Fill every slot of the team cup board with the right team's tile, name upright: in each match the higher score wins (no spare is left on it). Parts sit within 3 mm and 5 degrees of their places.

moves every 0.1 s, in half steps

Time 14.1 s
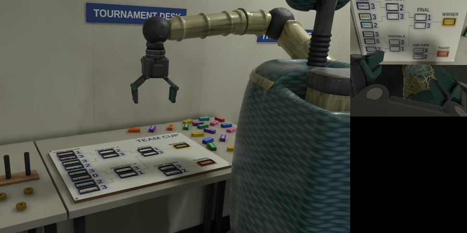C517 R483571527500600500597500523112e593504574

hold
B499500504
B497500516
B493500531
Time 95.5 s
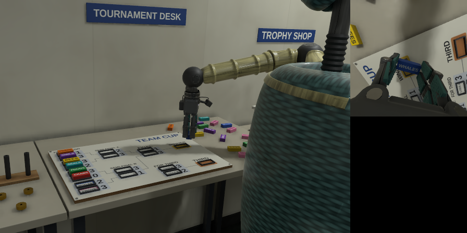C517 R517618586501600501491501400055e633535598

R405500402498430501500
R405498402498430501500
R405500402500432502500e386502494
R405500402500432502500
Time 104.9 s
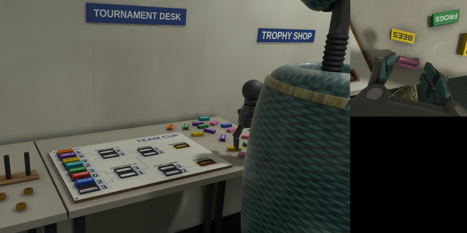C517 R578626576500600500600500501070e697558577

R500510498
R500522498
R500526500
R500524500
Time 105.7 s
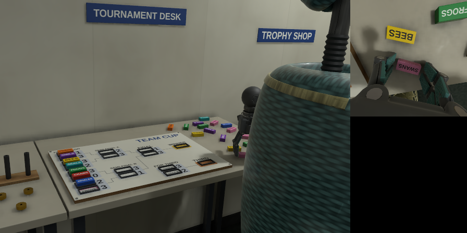C517 R578633576500600499600500501070e697560577

R498498500502500500474
hold
hold
hold
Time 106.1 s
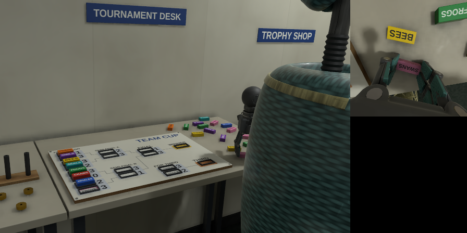C517 R578633576500600500600500501055e697559577

hold
hold
R500488500
R499476498
R495460495500502500500
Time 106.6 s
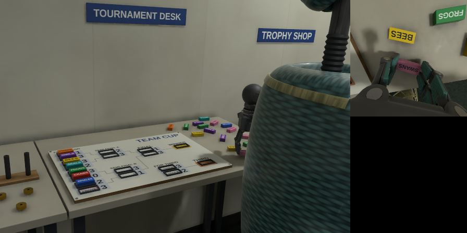C517 R578629575499600500600501501055e697559577

R486450490500508500500
R464448479499518498500
R441456465499530498500e436468542
R417472451500542500500e411464552
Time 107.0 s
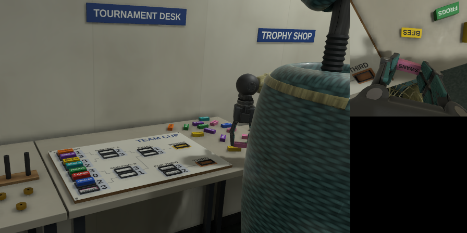C517 R570620571500600500599500487055e689554582

R402488439500552502500e385460558
R393496432500558502500e366456557
R389500431498558501500e356458551
R389500431498558501500e352462541
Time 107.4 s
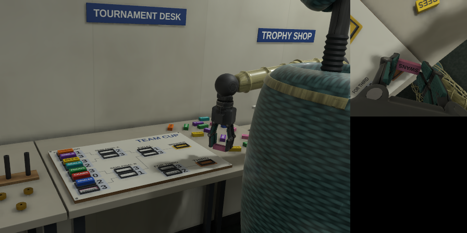C517 R548618558501600500586500448055e661544594

R389500431500560502500e348464532
R390502429500560502500e346468522
R387500431500560502500e347472511
R387498431500558502500e349476502
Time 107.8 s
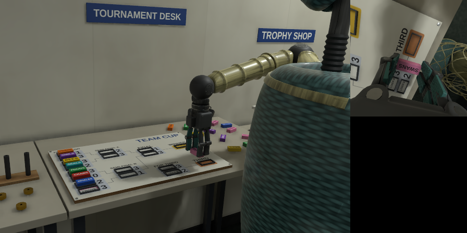C517 R521618541501600501550500413055e627537599

R389500431500558502500e353478492
R389500431500560502500e356478483
R389500433500560502500e362484476
R389500433500560502500e368488469
